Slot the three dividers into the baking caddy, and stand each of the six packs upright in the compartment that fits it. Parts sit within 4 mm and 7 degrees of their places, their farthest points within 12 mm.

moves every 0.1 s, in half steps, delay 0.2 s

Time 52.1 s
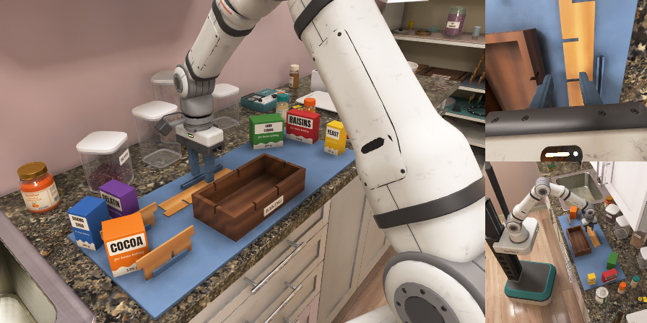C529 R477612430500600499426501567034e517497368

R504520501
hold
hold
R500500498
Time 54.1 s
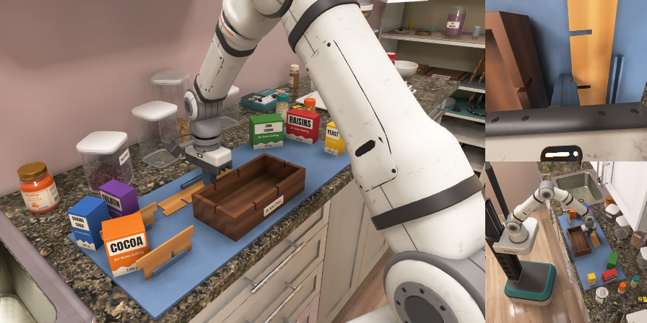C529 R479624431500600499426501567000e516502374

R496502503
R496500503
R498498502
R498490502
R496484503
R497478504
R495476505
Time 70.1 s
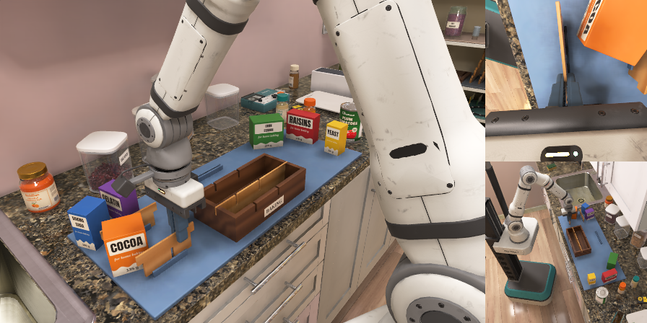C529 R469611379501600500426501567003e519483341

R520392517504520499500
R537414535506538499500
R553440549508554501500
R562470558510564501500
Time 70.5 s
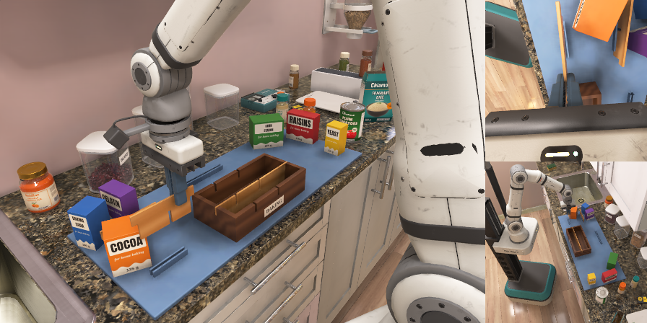C529 R471590380500600501431499572003e531477332

R564492558510568503500
R562510558511568505500
R562516560513566504500
R564520560513566504500
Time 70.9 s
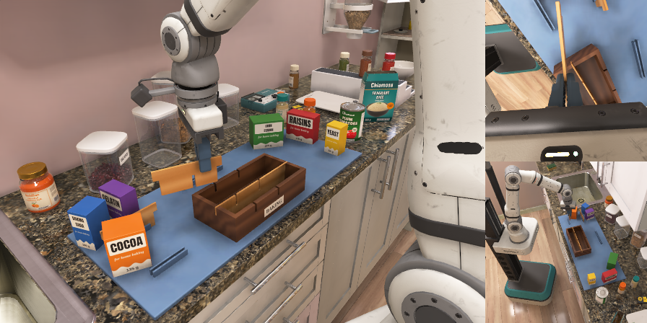C529 R483582392501600507468493594003e538475330

R564520560513566506500
R564522560511566509500
R564524560511566511500
R564532558514566512500
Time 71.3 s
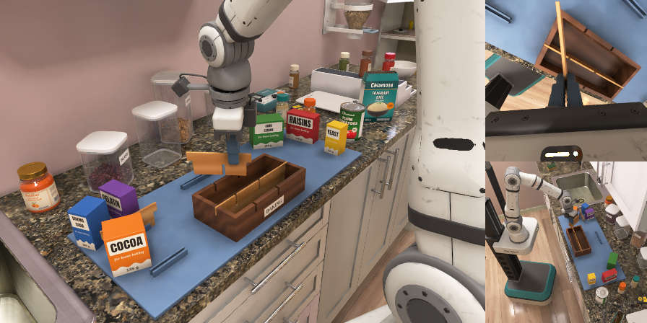C529 R497586404502599515516485598003e541475333

R559538553514560512500
R541540537509542509500
R521536519504522503500
R507522507502508500500
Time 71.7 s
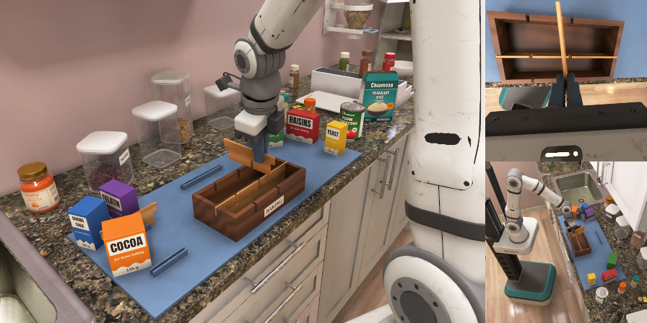C529 R510592416503597523559480578003e542477338

hold
hold
hold
R500504498
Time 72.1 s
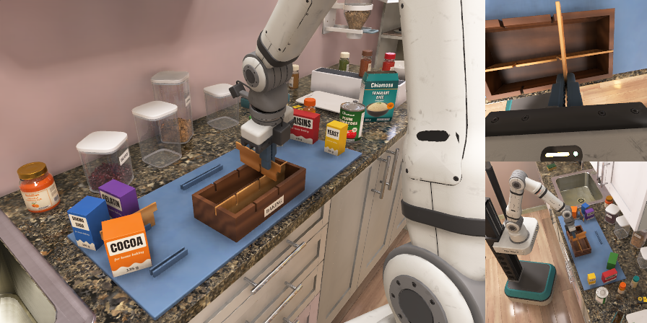C529 R513597419504597524567480571003e541478342

R500508498
R500510500500500502500
R500510500
R502508498
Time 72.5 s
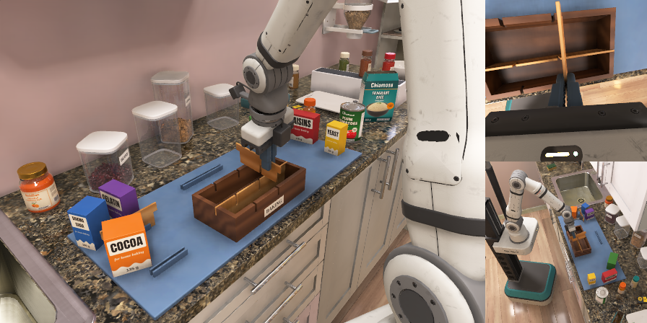C529 R513598419504597524567480571003e540478342

R503506496
R503504496500500498500
R504504497
R502506500493500493500
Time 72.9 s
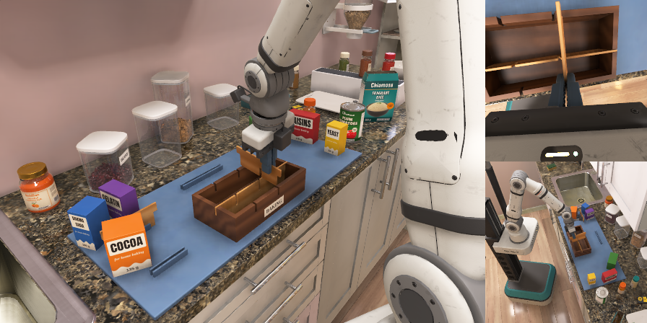C529 R513600418503597524567480571003e540478343

R500510500488500485500
R498518502486500484500
R498524502488500485500
R498528500491500491500
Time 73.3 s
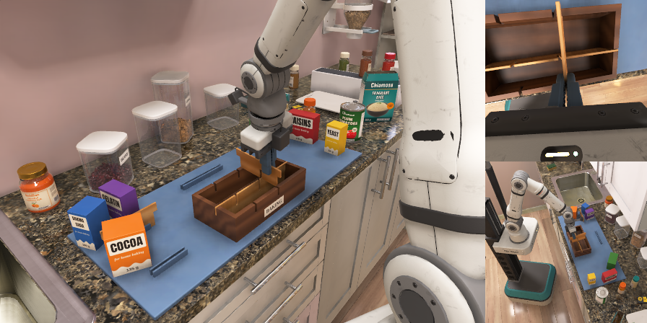C529 R513601419507597521566479572003e538479346

R498528498
R498518498
R497506496498500502500
R497504496491500509500
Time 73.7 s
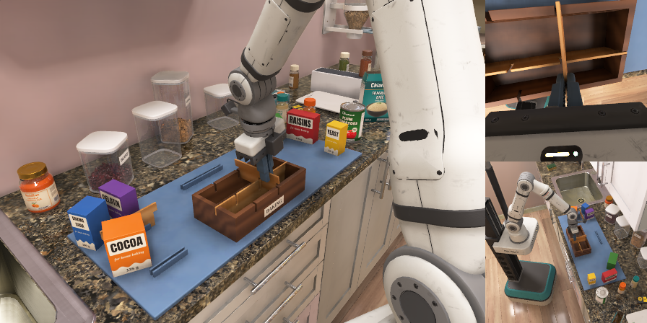C529 R512606419514598515565480573003e534482352

R497502496482500517500
R500504500478500519500
R500508502480500517500
R502508502489500510500
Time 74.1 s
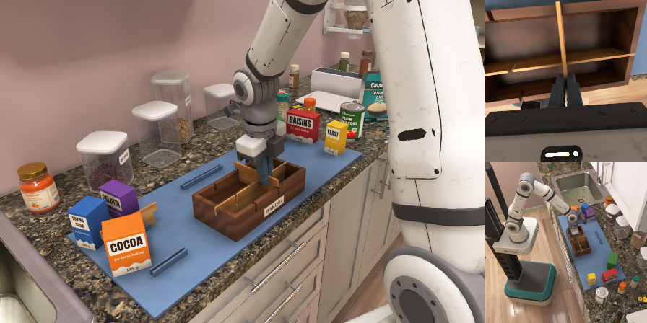C529 R512607418508599509566488574003e535483354

R504504503
R504502503
R505502505
R502504502
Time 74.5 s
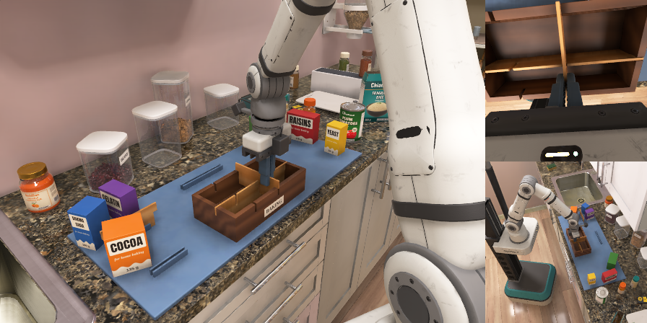C529 R512609419500600499566500575003e537484357

R500508500
hold
hold
hold
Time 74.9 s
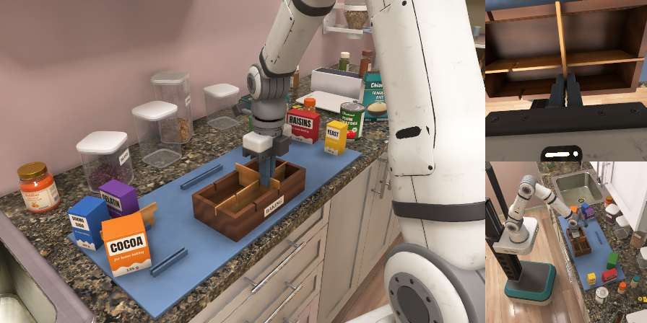C529 R512609419500600500566500575003e537485358

R500506500
R500514500
R500520500
R500518500
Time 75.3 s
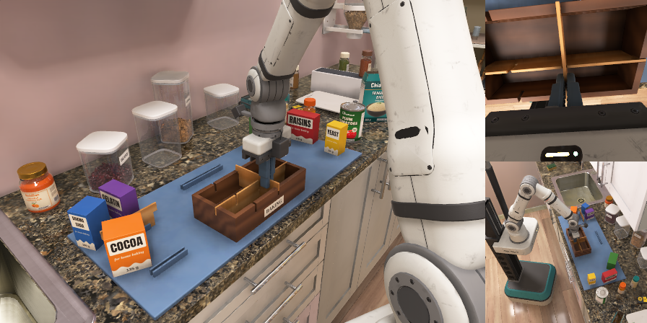C529 R512611419500600500566500575003e536485358

R500512500
R500504500
hold
hold
R500504500498500500511
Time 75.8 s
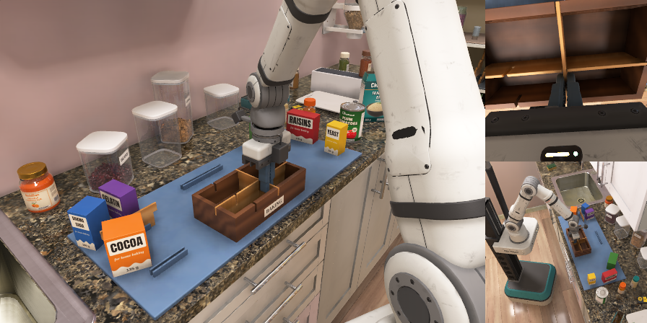C529 R512613419500600500566500575003e535486360

hold
hold
hold
hold
hold
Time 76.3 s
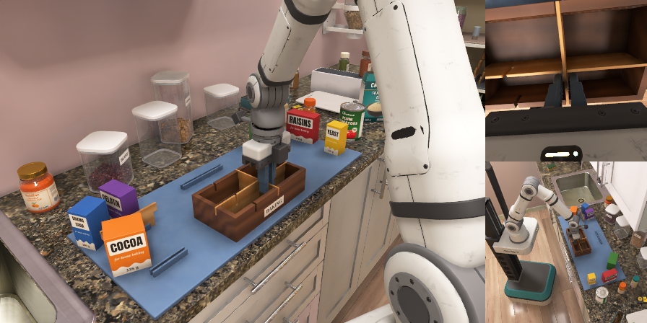C529 R512614419500600499566501575014e535486361

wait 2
R500484500
R500464500
R496444497502502500500
R487434494500508500500
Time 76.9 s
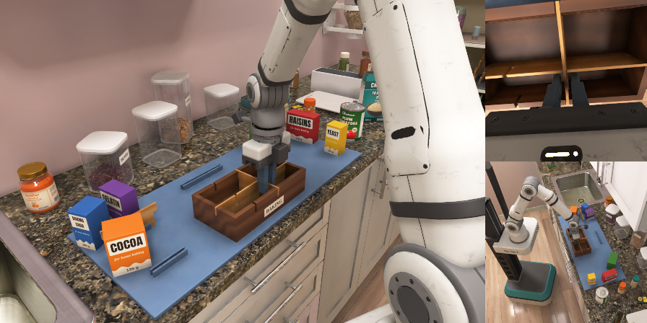C529 R512613419500600499566501575014e536486360

R459438483500524500500
R430452471500542500500
R408468462500554500500
R400480459500560500500
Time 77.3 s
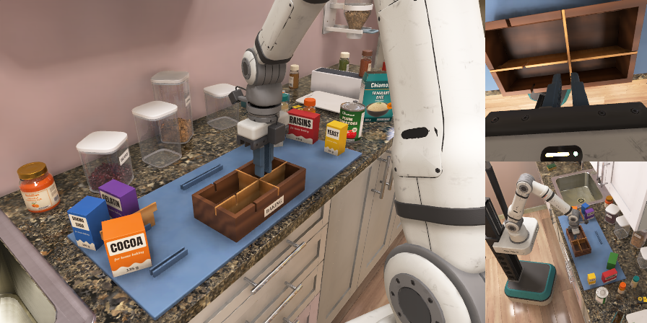C529 R508600417500600499572500569014e537482352

R398486459500562500500
R398490459498564502500
R398492459498564502500
R398492459500562500500
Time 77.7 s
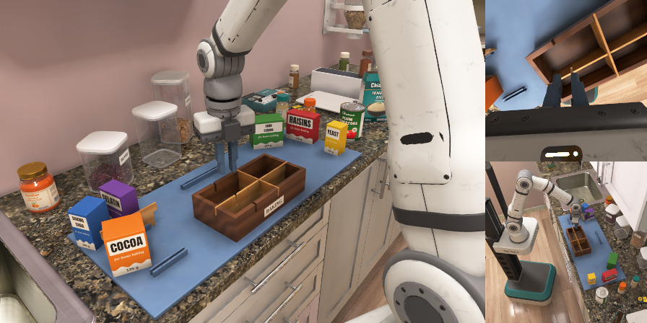C529 R488595409501600500594499534014e531481347

R397492457500562500500
R397492457500564502500
R398492459500564502500
R398496459500562502500
